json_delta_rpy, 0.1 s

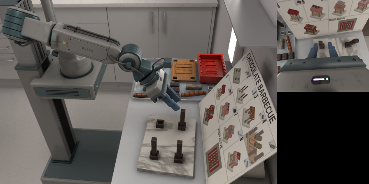R 537 -352 1031, 65 -4 -76, -6 -100 0, 34. Base. Camera 521 -1031 1637, -12 76 -63, 99 12 -5

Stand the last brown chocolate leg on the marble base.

{"arm": {"position": {"x": 13.7, "y": 19.9, "z": -0.3}, "rotation": {"roll": 0.1, "pitch": 1.1, "yaw": 0.4}}}
